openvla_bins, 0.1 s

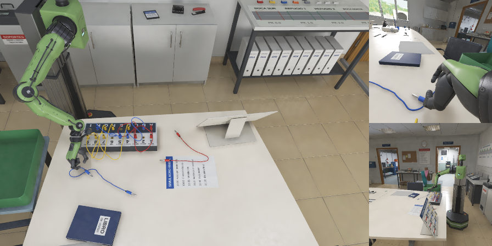R -553 232 1420, 29 81 51, -43 58 -69, 13, tips 18 27 107, 17 67 108, 7 44 74, -10 41 66. Base. Camera 1358, 8 -63 -77

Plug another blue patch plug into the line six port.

120 125 133 129 136 134 33 128 128 128 128 128 128 128 128 128 128 128 128 128 128 128
